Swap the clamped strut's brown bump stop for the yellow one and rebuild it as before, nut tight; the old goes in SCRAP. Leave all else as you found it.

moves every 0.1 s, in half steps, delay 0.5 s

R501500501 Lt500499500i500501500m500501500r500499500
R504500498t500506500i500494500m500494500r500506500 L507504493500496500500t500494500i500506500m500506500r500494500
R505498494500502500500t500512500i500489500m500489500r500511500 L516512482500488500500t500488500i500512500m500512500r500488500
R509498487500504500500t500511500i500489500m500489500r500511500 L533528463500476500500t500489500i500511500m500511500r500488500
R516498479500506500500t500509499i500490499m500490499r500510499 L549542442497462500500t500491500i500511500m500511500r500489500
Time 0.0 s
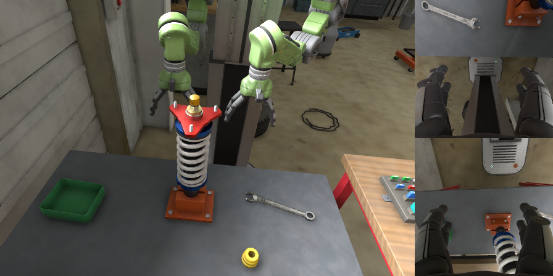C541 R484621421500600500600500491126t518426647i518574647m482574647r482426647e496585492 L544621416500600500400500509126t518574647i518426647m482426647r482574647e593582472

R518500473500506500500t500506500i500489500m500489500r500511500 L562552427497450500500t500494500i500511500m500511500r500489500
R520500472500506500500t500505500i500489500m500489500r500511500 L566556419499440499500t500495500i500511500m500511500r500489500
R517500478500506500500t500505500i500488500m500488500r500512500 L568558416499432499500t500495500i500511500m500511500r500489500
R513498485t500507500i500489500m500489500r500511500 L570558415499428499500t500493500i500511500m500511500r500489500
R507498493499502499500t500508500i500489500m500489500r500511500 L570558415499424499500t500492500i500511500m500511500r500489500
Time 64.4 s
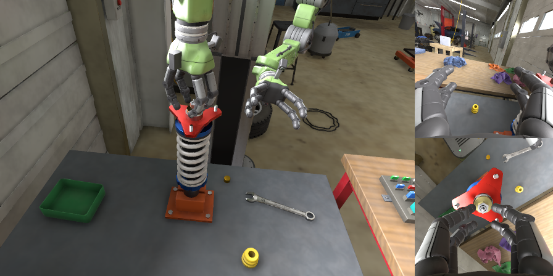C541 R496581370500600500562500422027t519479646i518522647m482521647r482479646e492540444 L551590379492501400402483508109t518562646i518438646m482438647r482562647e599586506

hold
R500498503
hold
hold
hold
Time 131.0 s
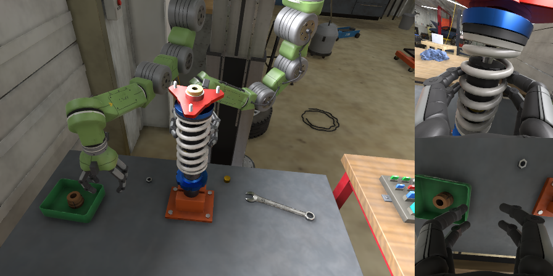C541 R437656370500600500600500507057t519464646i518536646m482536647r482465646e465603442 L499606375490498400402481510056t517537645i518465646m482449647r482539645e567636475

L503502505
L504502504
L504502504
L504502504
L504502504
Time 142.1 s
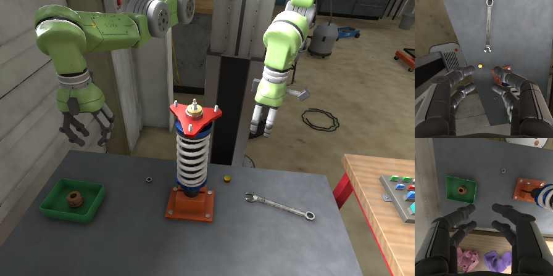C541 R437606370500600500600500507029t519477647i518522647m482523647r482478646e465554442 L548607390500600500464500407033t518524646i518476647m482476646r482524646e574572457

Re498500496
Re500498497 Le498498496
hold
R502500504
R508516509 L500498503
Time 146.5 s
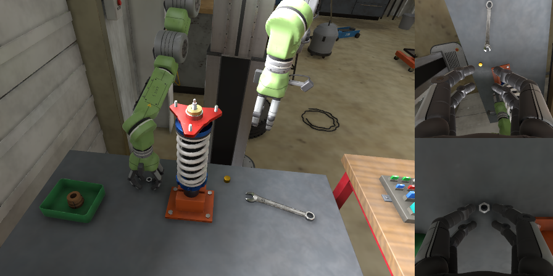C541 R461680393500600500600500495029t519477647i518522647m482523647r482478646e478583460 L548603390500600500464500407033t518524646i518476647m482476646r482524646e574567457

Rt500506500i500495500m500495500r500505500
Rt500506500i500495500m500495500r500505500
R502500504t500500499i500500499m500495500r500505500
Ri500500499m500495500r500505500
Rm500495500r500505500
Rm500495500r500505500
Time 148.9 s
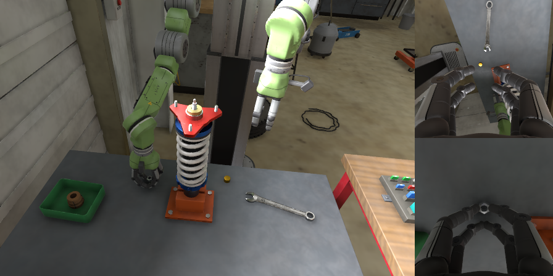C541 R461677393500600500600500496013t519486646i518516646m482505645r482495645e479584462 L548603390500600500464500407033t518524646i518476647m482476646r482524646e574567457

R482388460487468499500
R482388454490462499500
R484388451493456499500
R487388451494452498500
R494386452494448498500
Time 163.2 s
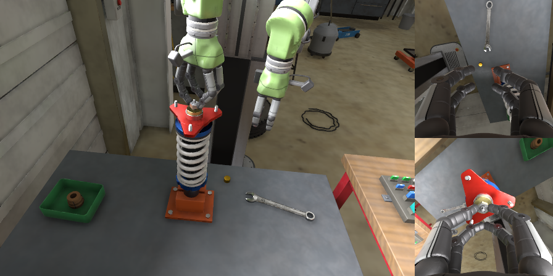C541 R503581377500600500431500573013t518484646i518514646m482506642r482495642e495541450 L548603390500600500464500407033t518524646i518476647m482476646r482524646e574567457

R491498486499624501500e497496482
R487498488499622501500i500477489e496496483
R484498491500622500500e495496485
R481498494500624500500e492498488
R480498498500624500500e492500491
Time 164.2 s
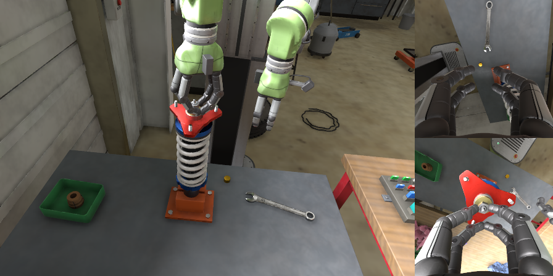C541 R501581369500600500597500525013t518485646i518514646m482506642r482495642e495540444 L548603389500600500464500407033t518524646i518476647m482476646r482524646e574567457

R488498519500624500500e494504510
R491498522500624500500e495504512
R496498523500622500500i499476488e498504511
R501498523500622500500i499476489e499504513
R504498522500618500500e502506510
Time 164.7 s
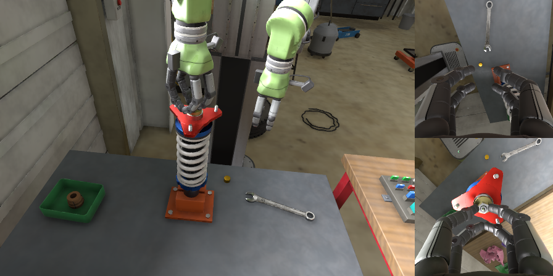C541 R496582370500600500567500426013t518485646i518514646m482506642r482495642e492541445 L548603390500600500464500407033t518524646i518476647m482476646r482524646e574567457

R505498518501598499500i499476488
R505498512501572499500i499476488
R503498508500540500500i499475488
Ri499476488
R499498504500502500500i499476488
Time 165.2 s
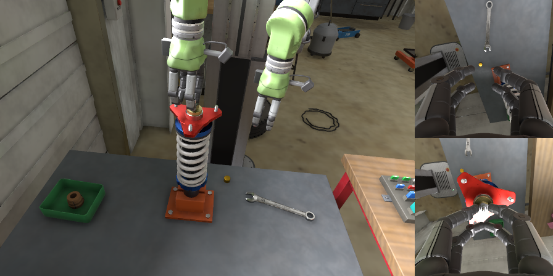C541 R495582375500600500456500410013t518485646i518515646m482506642r482495642e492542450 L548603390500600500464500407033t518524646i518476647m482476646r482524646e574567457

Ri499476488
Rt501512495i499481492m500490495r500510495
R499498504500498500500t500504499i500493498m500496499r500504499
Rt500499500i500501500m500501500r500499500
R500498503500498500500t500499500i500501500m500501500r500499500
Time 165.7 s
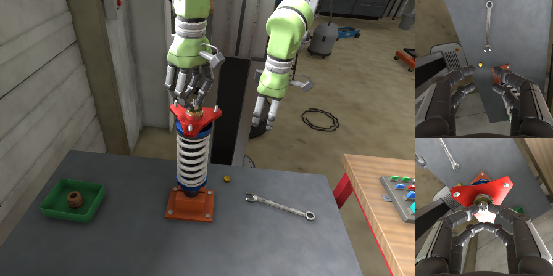C541 R496582377500600500429500430013t518485646i518514646m482506642r482495642e492544450 L548603390500600500464500407033t518524646i518476647m482476646r482524646e574567457

Rt500498500i500502500m500502500r500498500
Rt500498500i500502500m500502500r500498500
Rt500496500i500504500m500507501r500493501
Ri500504500m500509502r500490502
R500498503500496500500m500510503r500490503
R497498500500478500500m500507502r500492502
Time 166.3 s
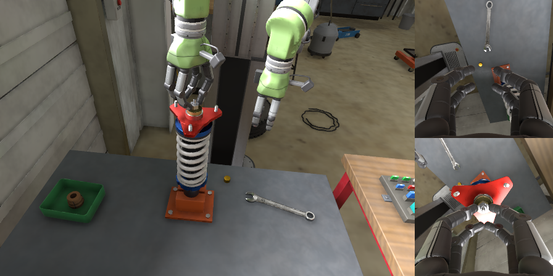C541 R496581377500600500430500429019t518482647i518517646m482508643r482492643e492544450 L548603390500600500464500407033t518524646i518476647m482476646r482524646e574567457

R494498498500452500500m500505501
R494498492500420500500m500503501r500497501
R495498488500394500500
R498498485499382499500
R500500484499378499500
R505498486500378500500e502484486
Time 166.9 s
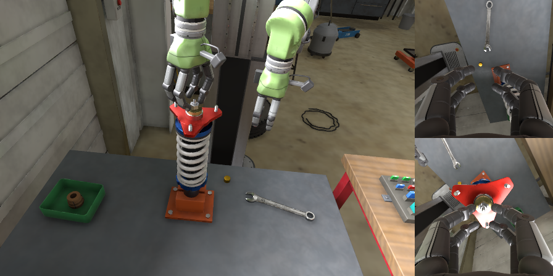C541 R496582377500600500434500425026t518479647i518521646m482518646r482482646e492544450 L548603390500600500464500407033t518524646i518476647m482476646r482524646e574567457

R509498487499378501500e505492483
R512498489499378499500e506498484
R515498492499378499500e506496487
R515498495500378500500e508496488
R517500499499378501500e508500491
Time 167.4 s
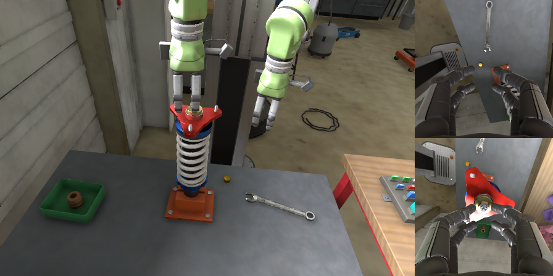C541 R495582373500600500518500402027t518479647i518521646m482521647r482479647e492539448 L548603390500600500464500407033t518524646i518476647m482476646r482524646e574567457

R519498503500378500500e508502497
R519496506499378499500e508500499
R518498510500378500500e507500504
R514500515500378500500e506502505
R511498518500378500500e505506510
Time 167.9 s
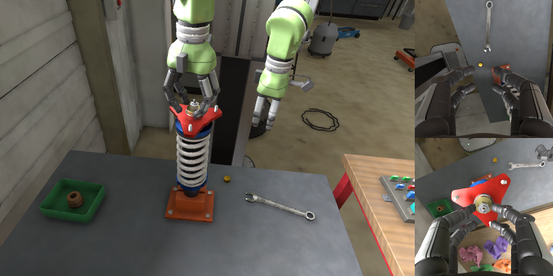C541 R498582369500600501598500482027t518479647i518521646m482521647r482479647e494537444 L548603390500600500464500407033t518524646i518476647m482476646r482524646e574567457

R510500519500378500500e502506513
R506498521499378499500e501504514
R501500523500378500500e498504514
R496498520500378500500e497504513
R493498520500378500500e495504512
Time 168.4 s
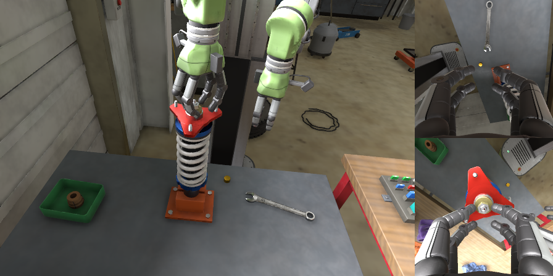C541 R502581371500600500570500571027t518479647i518521646m482521647r482479647e495537445 L548603390500600500464500407033t518524646i518476647m482476646r482524646e574567457

R488498516500378500500e494504510
R487500515500382500500e495502509
R488498511500400500500e495502506
R491500508500426500500e495502503
R495498506500460500500e497500500
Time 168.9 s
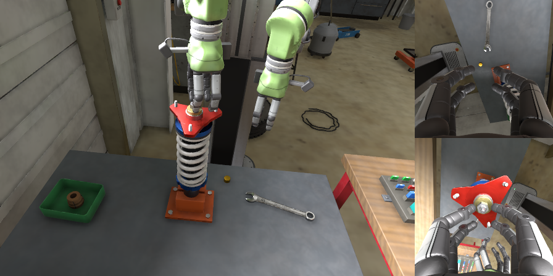C541 R504582375500600500469500595027t518479647i518521646m482521647r482479647e495539450 L548603390500600500464500407033t518524646i518476647m482476646r482524646e574567457

Re499498499
hold
hold
R501500501500502500500t500503500i500498500m500497500r500503500
R500502500500504500500t500505500i500495500m500495500r500505500
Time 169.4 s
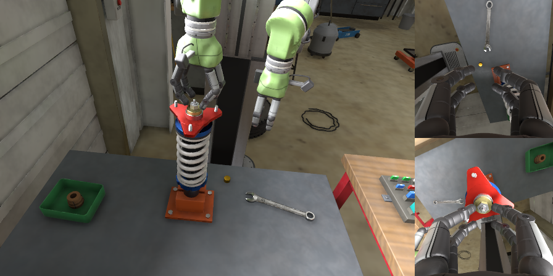C541 R501581378500600500404500529027t518479647i518521646m482521647r482479647e494539452 L548603390500600500464500407033t518524646i518476647m482476646r482524646e574567457

Rm500495500r500505500
Rt500505500i500495500m500495500r500505500
Rt501500500i500495500m500495500r500505500
Rt500503498i500496498m500495498r500505498
Rt500510496i500487495m500488495r500512495
R500498503500504500500t500517493i500479490m500481490r500519490
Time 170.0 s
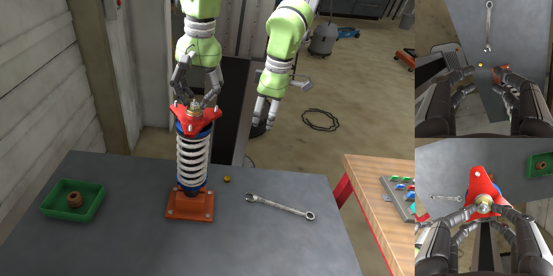C541 R501582378500600500404500528022t518481647i518520646m482519647r482481647e494539452 L548603390500600500464500407033t518524646i518476647m482476646r482524646e574567457

R503498503500524500500t500518492i500478489m500482490r500519490
R507498501500548500500i500477490m500485493r500515493
R510496495500580500500i500477489
R512496492500606500500e507512483
R511498491499620501500e506506481
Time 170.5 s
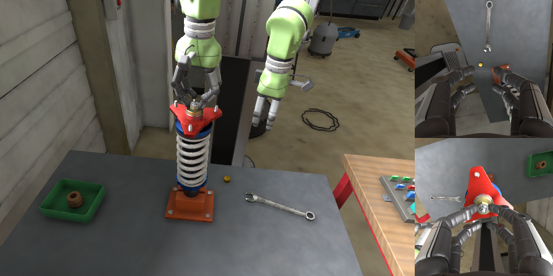C541 R501582378500600500404500528015t518484646i518515646m482508644r482492644e494539452 L548603390500600500464500407033t518524646i518476647m482476646r482524646e574567457

R509498487499622501500e505498483
R503496484500622500500e503494481
R500496484500622500500e500494479
R495496485500624500500e499496480
R492496485499624501500e499494483
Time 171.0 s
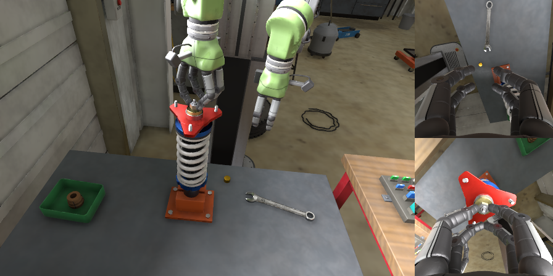C541 R503582376500600500440500580014t518485646i518514646m482505643r482495643e495542449 L548603390500600500464500407033t518524646i518476647m482476646r482524646e574567457

R489496488499622501500e495496485
R487496491500622500500e493498486
R484496494500622500500
R481496497500622500500e491498492
R480496501499624501500e491494498
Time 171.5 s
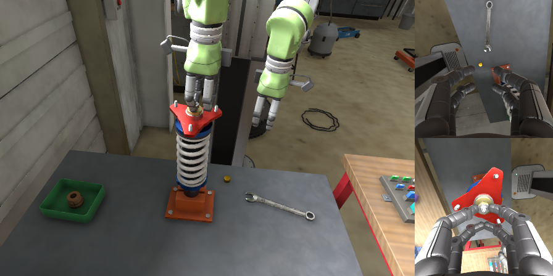C541 R504582372500600501533499594014t518485646i518515646m482505643r482495643e496541446 L548603390500600500464500407033t518524646i518476647m482476646r482524646e574567457

R479496506499624501500e492494501
R481496510500622500500e492500503
R484496512500622500500e492500503
R485496516500622500500e493502507
R488496519500622500500e495502509
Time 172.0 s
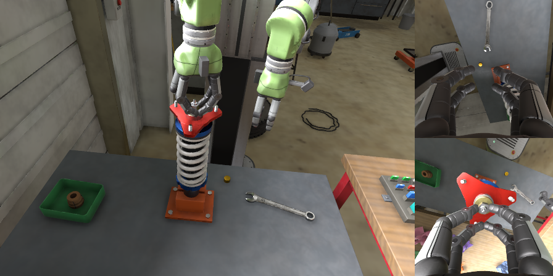C541 R500582369500600500600500504014t518485646i518515646m482505643r482495643e494541443 L548603389500600500464500407033t518524646i518476647m482476646r482524646e574567457

R493496520500622500500e495500512
R497496521501624499500e498500511
R500496521501624499500e498502511
R503496521500618500500e501508508
R505496518500598500500e503510505
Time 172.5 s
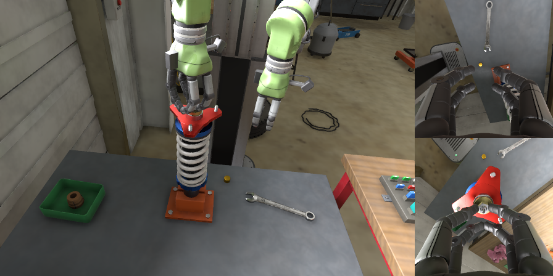C541 R496582371500600500559500419014t518485646i518515646m482505643r482495643e492542445 L548603389500600500464500407033t518524646i518476647m482476646r482524646e574567457

R505496512500572500500
R503496508500540500500
hold
hold
hold
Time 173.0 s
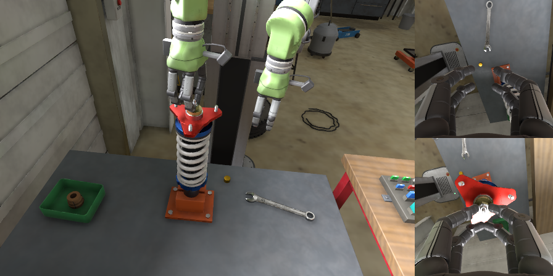C541 R496582376500600500448500415014t518485646i518515646m482505643r482495643e492544450 L548603389500600500464500407033t518524646i518476647m482476646r482524646e574567457

Rt500508497i500487495m500493497r500507497
R497496503500498500500t500501500i500499500m500499500r500501500
Rt500499500i500501500m500501500r500499500
Rt500499500i500502500m500501500r500499500
Rt500499499i500502499m500502499r500498499
Rt500498500i500503500m500502500r500498500
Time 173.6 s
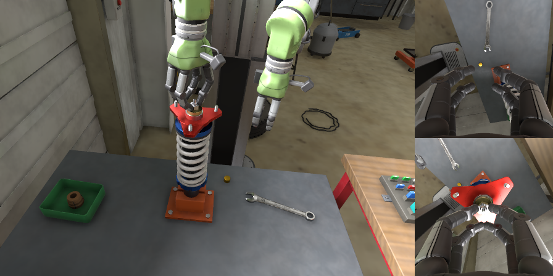C541 R496582377500600500429500430014t518485646i518515646m482505643r482495643e492545450 L548603389500600500464500407033t518524646i518476647m482476646r482524646e574567457

R500498503t500495499i500504500m500509501r500491501
R500498503500496500500t500496500m500511502r500489502
R499498501500478500500t500498500m500510502r500490502
R497500497500454500500m500507502r500493502
R494498492499424499500i500501500
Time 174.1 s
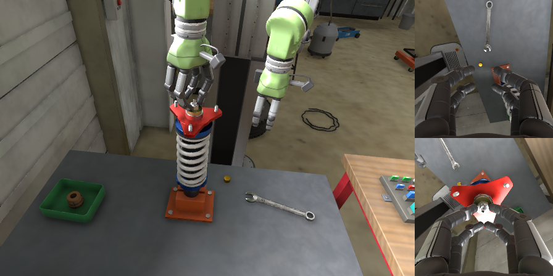C541 R496582377499600500429500429019t518482646i518517646m482508644r482492644e492544450 L548603390500600500464500407033t518524646i518476647m482476646r482524646e574567457

R494498489499398499500
R496498486500386500500
R500498484500384500500
R505498486500382500500e502482483
R509498487500382500500e503490484
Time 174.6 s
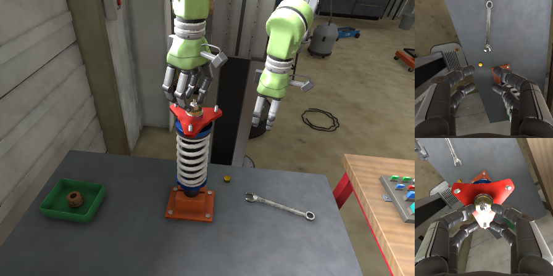C541 R495582376500600500447500415027t518478646i518521646m482520646r482480646e492543449 L548603390500600500464500407033t518524646i518476647m482476646r482524646e574567457

R512500489500384500500e505496486
R514498491499384499500e506498487
R514498493499382499500e506498490
R515498498500382500500e507498493
R517498502499384501500e508500497
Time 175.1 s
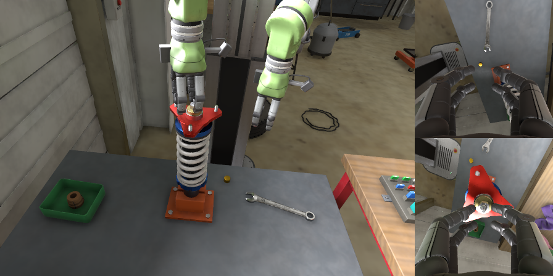C541 R495582372500600500545500410027t518478646i518521646m482521646r482479646e492538446 L548603390500600500464500407033t518524646i518476647m482476646r482524646e574567457

R517498505499384499500e507500498
R517498507500382500500e507502501
R516498512500382500500e507502504
R514498515500384500500e506504508
R511498518500384500500e504504511
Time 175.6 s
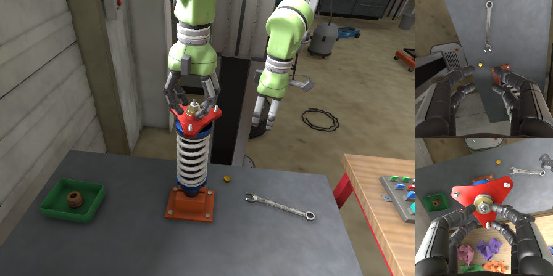C541 R498582369500600501599500484027t518478646i518521646m482521646r482479646e493537444 L548603390500600500464500407033t518524646i518476647m482476646r482524646e574567457

R507500519500382500500e502506513
R504498520500386500500e499504513
R501498517500406500500e499504510
R498498514500432500500e499502507
R498500509500462500500
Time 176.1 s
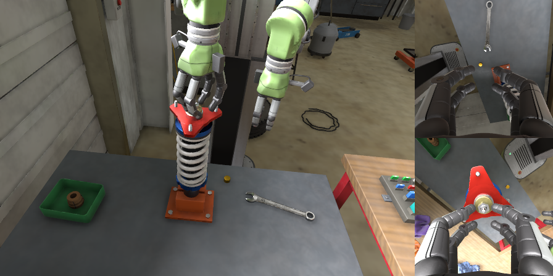C541 R503582371500600500564500577027t518478646i518521646m482521646r482479646e495537446 L548603390500600500464500407033t518524646i518476647m482476646r482524646e574567457

hold
hold
hold
R500498503500502500500t500505500i500496500m500496500r500504500
R500496503500504500500t500509500
